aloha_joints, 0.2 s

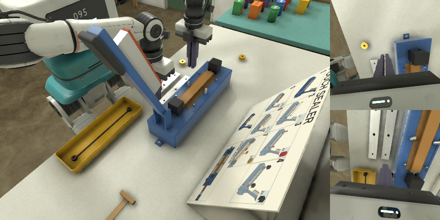R joints 110 3 -107 89 -69 75 -13, 409 47 864, 0 0 -100, 100 7 0, 0. L joints 118 61 -117 119 101 -82 -32, 391 273 864, 0 0 -100, 100 8 0, 5. Torso joints 269. Camera 804 -300 1385, -48 46 -75, 74 67 -6
[2.060, 1.059, -2.049, 2.074, 1.758, -1.424, -0.551, 0.04, 1.915, 0.048, -1.866, 1.558, -1.211, 1.317, -0.234, 0.00, 0.269]

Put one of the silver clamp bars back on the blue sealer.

[2.055, 1.056, -2.068, 2.076, 1.746, -1.403, -0.549, 0.02, 1.902, 0.046, -1.876, 1.559, -1.223, 1.305, -0.231, 0.01, 0.269]
